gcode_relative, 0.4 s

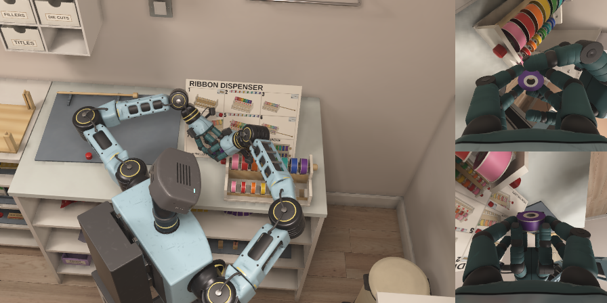R 393 256 185, -21 63 -74, -95 -32 0, 38, tips 19 -27 131, 19 27 132, -19 41 131, -19 -41 131. L 394 252 174, 23 -71 -67, 21 -63 74, 20, tips 19 17 131, 19 -19 130, -19 -19 131, -19 19 131. Base. Camera -261 -671 1544, 38 51 -77, 81 -58 2

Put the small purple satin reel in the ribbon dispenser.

T1 G91 G1 X0.0 Y0.0 Z0.0 A0.0 B0.0 C0.0 S22.4
T1 M100 (thumb) -1.0 1.3 0.3
T2 G91 G1 X0.0 Y0.0 Z0.0 A0.0 B0.0 C0.0 S49.2
T2 M100 (thumb) -0.4 20.2 0.9
T2 M100 (index) -0.5 -21.1 1.8
T2 M100 (middle) -0.5 -21.2 1.8
T2 M100 (ring) -0.5 20.4 1.8
